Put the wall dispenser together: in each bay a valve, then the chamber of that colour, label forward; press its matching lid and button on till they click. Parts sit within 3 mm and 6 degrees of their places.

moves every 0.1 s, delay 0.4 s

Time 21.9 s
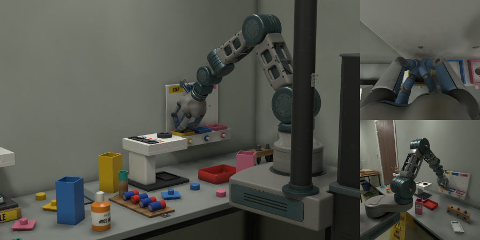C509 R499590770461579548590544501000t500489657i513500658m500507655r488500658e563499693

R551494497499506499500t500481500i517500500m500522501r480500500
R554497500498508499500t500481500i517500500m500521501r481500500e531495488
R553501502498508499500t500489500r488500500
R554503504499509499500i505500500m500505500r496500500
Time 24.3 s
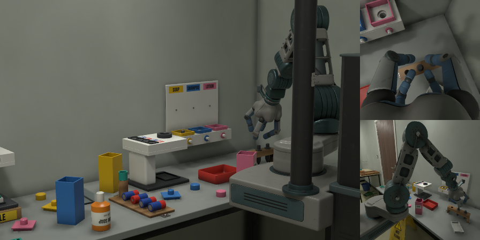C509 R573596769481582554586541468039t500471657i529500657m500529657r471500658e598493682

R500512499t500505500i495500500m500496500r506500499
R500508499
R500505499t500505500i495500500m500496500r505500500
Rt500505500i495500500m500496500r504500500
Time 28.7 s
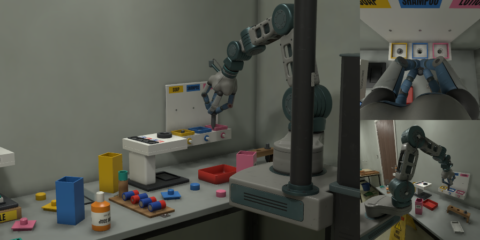C509 R528572769465582544592540499015t500490657i511500657m500524657r479500657e585492681

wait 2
R499500500
R497500503
R494499507
R488499514500500499500
R483498520
R480500523500500498500i497500498e483510520
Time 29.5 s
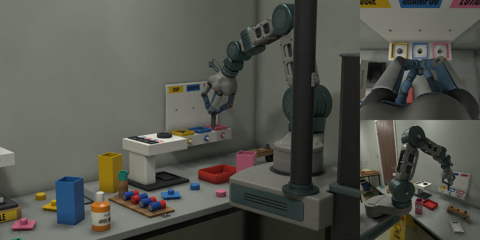C509 R528572769465583544592540499016t500490657i512500657m500524657r479500657e584492682

R481502523501500497500e483511520
R483506520t500501499
R485511516501500499500
R492515511i498500499
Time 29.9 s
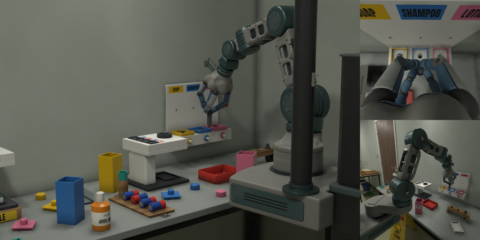C509 R523571774466583544592539499016t500490657i512500657m500524657r479500657e580493686

R497518504
R500520501
R500521500
R500522500
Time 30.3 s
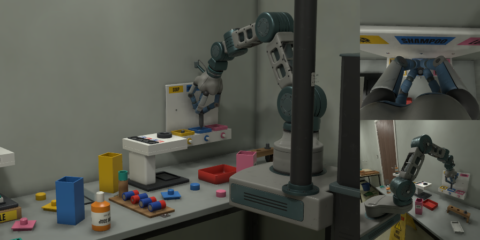C509 R516574783468584544593536499016t500489656i512500656m500524657r479500657e573498695

R501521499
R500525499
R500525499
R500519499
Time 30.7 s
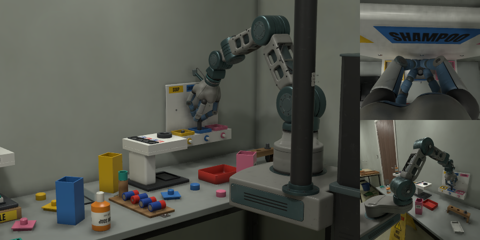C509 R515581784468584545593536499016t500489656i512500656m500524657r479500657e570500698

R500513499t500501500
R500508499t500496501i503500500m500497499r502500499
R500504499t500487501i512500501m500499500r498500500
R500501499t500481501i518500501m500501501r495500501
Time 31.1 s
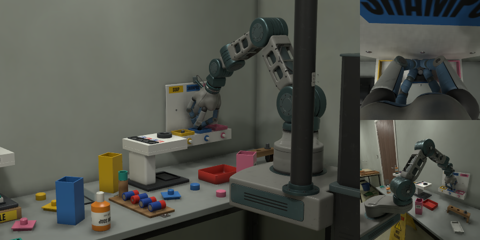C509 R515589784468583545593536499016t500489656i512500656m500524657r479500657e569502700

R500499498i515500501m500502501r495500501
R501494497t500493500i508500500r495500501
R501488498t500498500i503500500
R502485498i499500499m500497499r502500499
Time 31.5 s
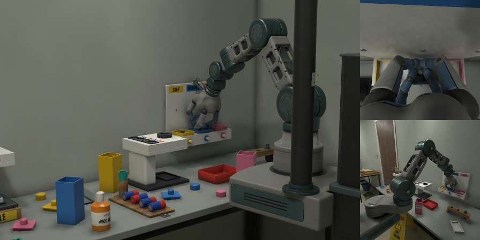C509 R515591784468583545593536499018t500487657i514500657m500524657r479500657e569502700

R503486498t500507497i488500495m500486494r515500494
R502491498t500514493i477500489m500476488r525500488
R501494500t500501501i500500501m500498501r502500501
Rt500497504i505500505m500505505r495500505
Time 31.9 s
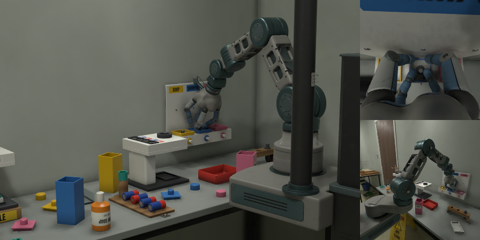C509 R516588783468583545593536499036t500471657i529500657m500526658r474500658e570501699

Rt500495504i508500506m500506505r494500505
Rt500502501i501500502m500500502r500500502
Rt500505500i497500501m500497501r503500501
Ri496500500m500496500r504500500
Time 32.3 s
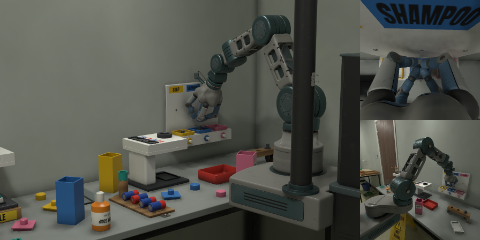C509 R517584783468583545593536499012t500481653i514500651m500511652r489500652e571500697

Rt500505500i496500500m500495500r505500500
Rt500505500i495500500m500495500r505500500
Rt500505500i495500500m500495500r505500500
R500501500t500505500i495500500m500495500r505500500
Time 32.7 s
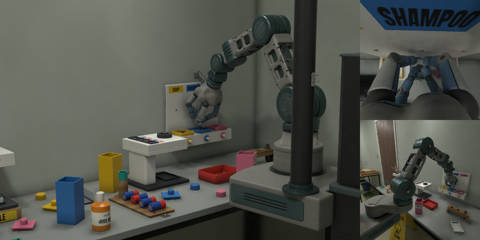C509 R517584783468583545593536499019t500478657i521500657m500516657r484500657e571500697

R500502500t500505500i495500500m500494500r506500500
Rt500505500i495500500m500494499
R500502499t500506500i495500500
R500502499t500507500i494500500r505500498
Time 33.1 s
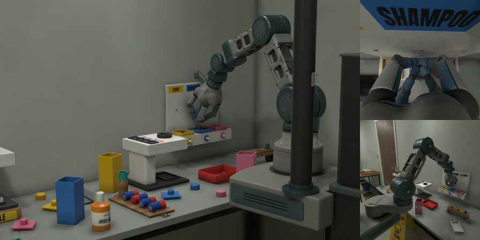C509 R517584783468583545593536499010t500483657i517500657m500512658r488500658e571500697

R500503500t500506499i493500499
R500504500t500507496i492500496m500489495r510500495
R500507500t500506496i493500496m500491496r508500496
R500510500i493500496r509500496
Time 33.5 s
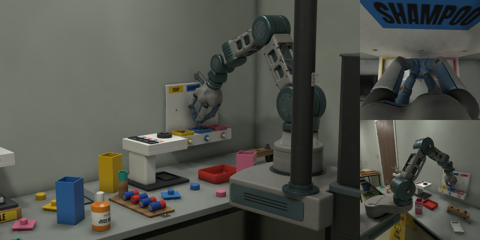C509 R517584783468583545593536499004t500488659i513500658m500511660r489500660e571500697

R500513500t500507497i492500496m500491495r510500495
R500518500r509500495
R500521500m500492496
R501520499t500506497i492500496r509500495
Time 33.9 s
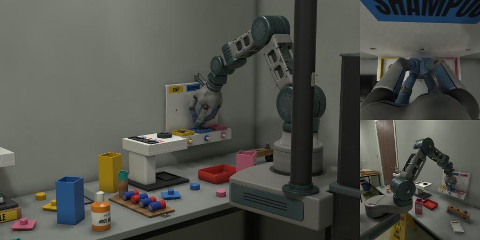C509 R517586783468583545593536499001t500490659i511500659m500510660r489500660e571500698

R502520498i492500496m500494497
R502520497
Rm500495497r508500496
Ri493500496
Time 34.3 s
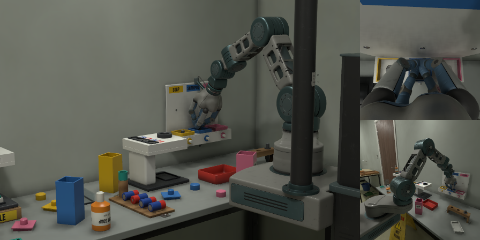C509 R516589783467582546593537500000t500490659i512500659m500508658r489500660e570501699

Rt500505497m500496497r507500496
hold
R503519496i493500496r506500496
R503518496m500497498
R503515496i494500496
R504509495r505500497
R505501494i494500497
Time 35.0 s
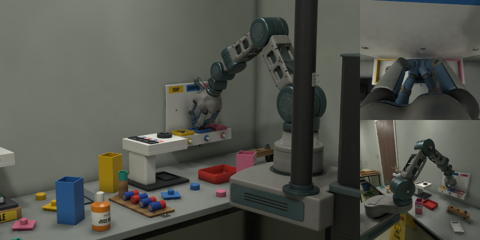C509 R516590784467582547593537500000t500490659i512500659m500508656r489500658e570502699

R508492491t500504497
R513485488m500497498
R522481488499502500500t500502498i496500498m500499499r504500498
R534484489499503500500t500494499i505500499m500508500r494500499e526490482
R545489491500505500500t500484500i516500500m500520501r482500500
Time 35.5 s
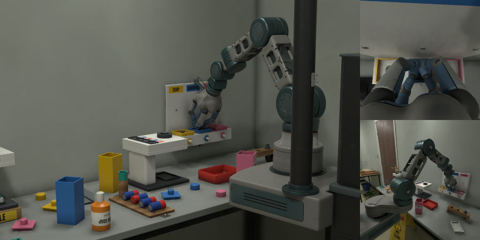C509 R516590783467583546593537500000t500490658i512500658m500508656r488500658e570501699

R551493493500507501500t500481500i519500500m500523501r478500500
R550496496499509501500i514500500m500516500r484500500
R550499498499509501500t500494500m500507500r493500500
R552502500500509501500i502500500r499500500
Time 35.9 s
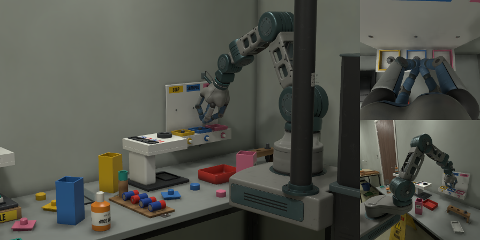C509 R523584779469583545593536498002t500489658i513500658m500510656r488500658e577497692

R552504501500508501500m500499500r502500500
R551507500500508501500t500501500i499500500
R550512498500509501500r502500500
R546517496500508501500m500499500
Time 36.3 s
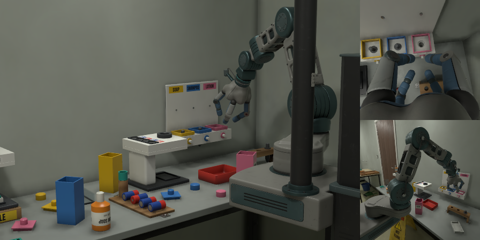C509 R544581777473583548592537487042t500470657i530500658m500531657r468500658e589494686

R539522495500507501500i499500500r501500500
R529523494500505500500r501500500
R519518495500503500500m500499500
R511512497r501500500
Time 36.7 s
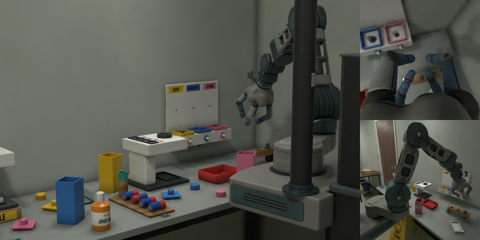C509 R569584777478583552588539475041t500470657i530500658m500531657r469500658e597493683

R505507499i499500500r501500500
R502503500
R500501500
hold
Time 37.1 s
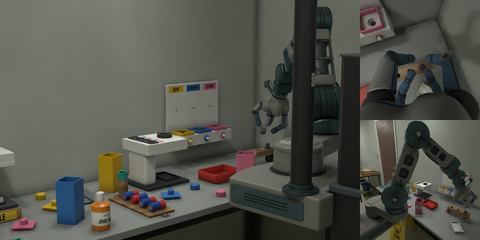C509 R582593775481582554586540468040t500471657i530500658m500530657r470500658e602494684

hold
R499502502
R498506505
R497512508
R496517510
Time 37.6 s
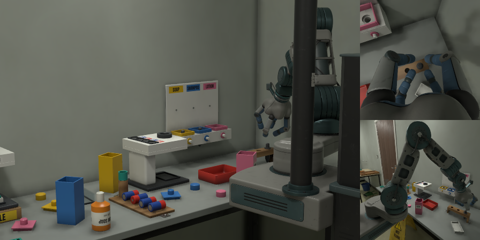C509 R584595775482582554586540468040t500471657i529500658m500529657r471500658e603495685

R497519507
R499518503e501509512
R500515501
R501512499t500505500i495500500m500496501r505500500
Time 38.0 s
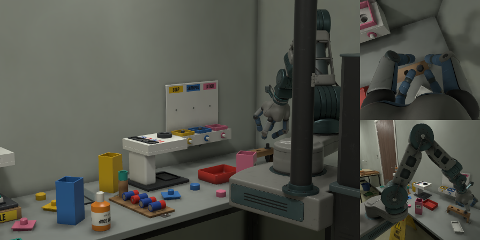C509 R583598777482582553586540468040t500471657i529500658m500529657r471500658e602496688

R500508499
R500504499t500505500i495500500m500496500r506500500
Rt500505500i495500500m500494500r506500500
Rt500505500i495500500m500494500r505500500
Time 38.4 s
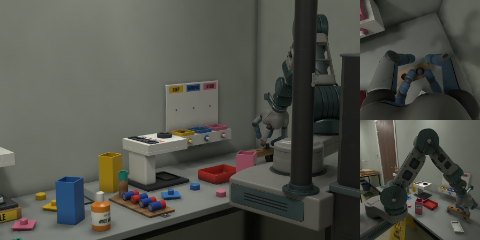C509 R583605779482582554586540468039t500471657i529500658m500529657r471500658e601500694

Rt500505500i495500500m500495500r506500500
Rt500505500i495500500m500500499r501500499
Rt500505500i495500500m500500499
Rt500505500i495500500
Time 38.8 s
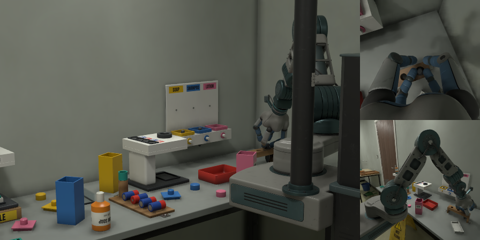C509 R583607778482582554586540468027t500478657i522500658m500524658r478500658e601500695

Rt500505500i494500500
Rt500505500i494500500
Rt500505500i494500500
Rt500505500i494500500
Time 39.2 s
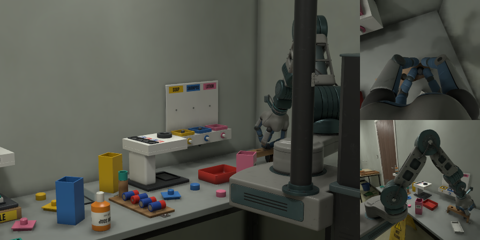C509 R582607778482582554586540468021t500484658i516500658m500524658r478500658e601500695

Rt500503499i497500499m500498499
Rt500504497i494500496m500494498r505500498
hold
Rt500503498
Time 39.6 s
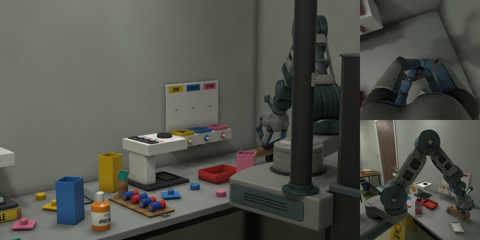C509 R582607778482582554586540468016t500489658i512500658m500524658r478500657e601500695

hold
Ri495500497
hold
R500498499t500502499
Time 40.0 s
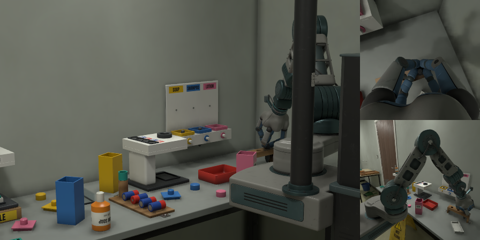C509 R583607779482582554586540468014t500490657i511500658m500523658r480500657e601500695

R500493499
R500486500i496500498
R499479500
R499474500
R498468500499499500500
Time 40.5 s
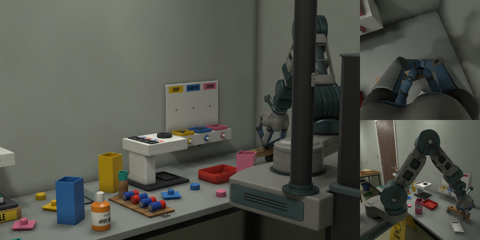C509 R583606778482582554586540468014t500490657i511500658m500523658r480500657e601500695

R494458501499495500500t500501498
R486451502499491500500
R475452503500488500500
R463458505500486500500
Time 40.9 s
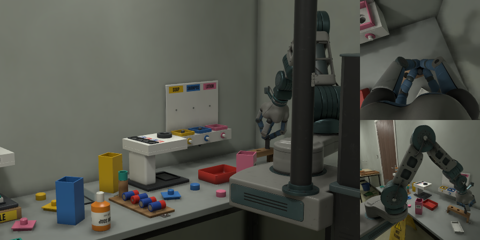C509 R582597778482582554586540468014t500490657i511500658m500523658r479500657e602497690

R454467506500485500500
R450477507500486500500i497500498
R450489506500488501500e486505514
R455498506500492501500e486506514
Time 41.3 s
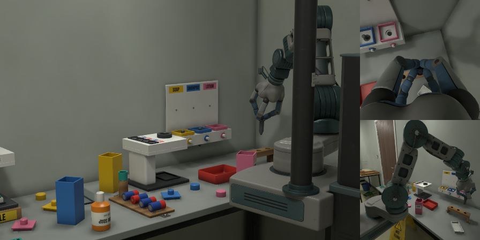C509 R574577779474583550590540480014t500489656i511500657m500522657r480500657e601493682

R467504504e487505511
R478506503
R489506501i497500498
R497503501
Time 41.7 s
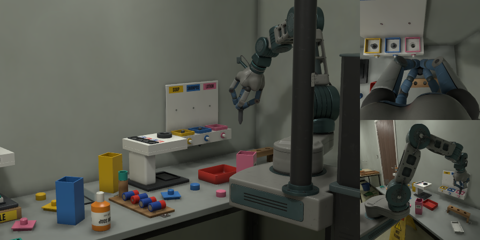C509 R553569781465583544592540497014t500489656i511500657m500522657r480500657e596494686

R499501500
hold
Rt500501500
hold
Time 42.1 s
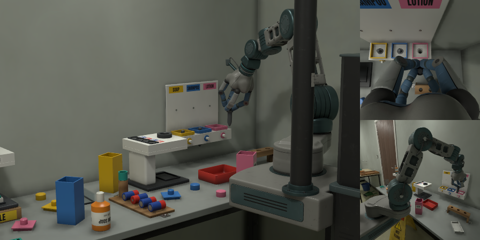C509 R545572782465583544592540499014t500489656i511500657m500522657r480500657e591495689

hold
Rt500501499
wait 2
R498499503
R494499507
R488499514501499499500
R483499520502499498500
R481500523503500498500
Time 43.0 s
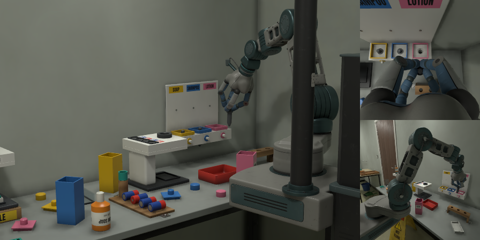C509 R545572782464583544592540499014t500489656i511500657m500522657r480500657e591495689

R482502523503501497500
R484506520
R486511516502500498500
R492515510
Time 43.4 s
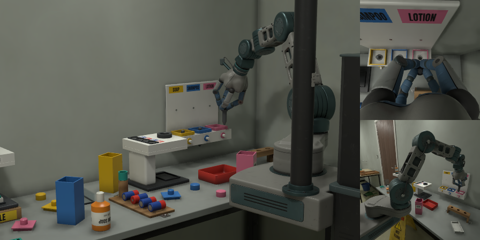C509 R539571789465582545592539500014t500489656i511500657m500522657r480500657e587497694

R497518504
R499520501
R500522500i498500499
R500521500
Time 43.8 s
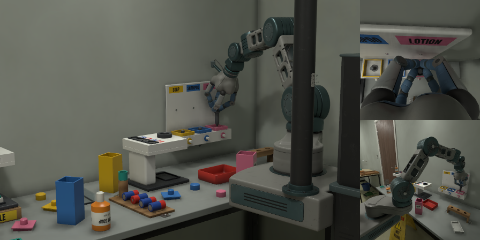C509 R533575797468582547593536501014t500489656i511500657m500522657r480500657e580501701

R501522498
R499527497
R498527498
R498522498
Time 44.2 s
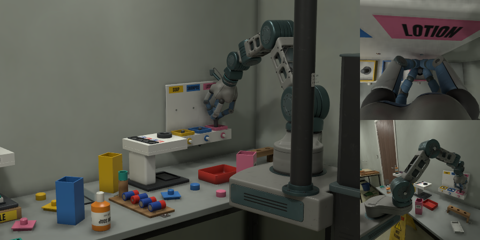C509 R533582798468582548593536501014t500489656i511500657m500522657r481500656e578504704

R499516498t500500499r501500500
R499510498t500496500i503500499m500498499r499500500
R499506498t500488501i511500500m500502500r495500501
R499504498t500484502i517500501m500504501r493500502
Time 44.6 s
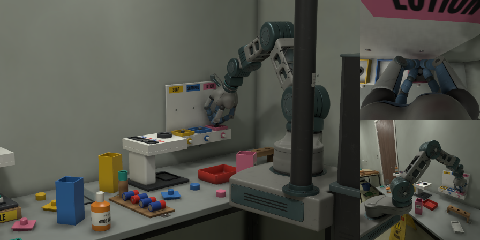C509 R533588798468581549593536501014t500489656i511500657m500522657r482500655e578505705

R500501497t500488501m500504501r492500503
R501495497i508500501r490500504
R502490497t500499500i502500500m500502500r489500504
R502487498m500501500r491500503
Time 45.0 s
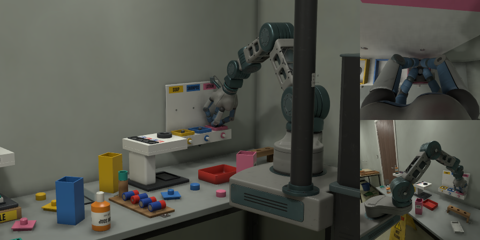C509 R533590798468582548593535501023t500481657i517500656m500523657r482500655e578506706

R502487499t500504500i496500500m500495500r504500500
R501490499t500504500i496500500
R501494499t500504500i496500500m500495500r507500499
R500497500t500504500i495500500m500495500r506500500
